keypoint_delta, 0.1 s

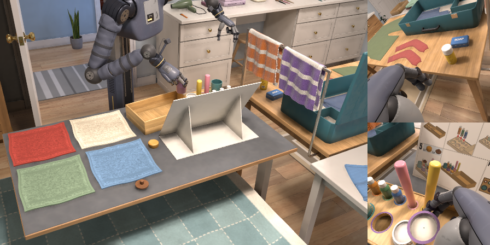R 10 853 1740, 40 79 47, 66 11 -75, 45, tips 14 17 124, 24 76 125, 7 77 125, -11 43 56, -22 42 51. L 271 781 2157, -1 98 -18, -94 5 34, 78, tips 15 0 124, 24 -93 126, 6 -93 125, -10 -40 66, -21 -39 59. Base. Camera 1004, 2 53 85, 100 -3 0

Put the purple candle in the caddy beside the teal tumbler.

R521500519515502486492499507t503532491i498482496m500484495r500500500l500500500 L500500500495500501504500498t500500500i500500500m500500500r500500500l500500500
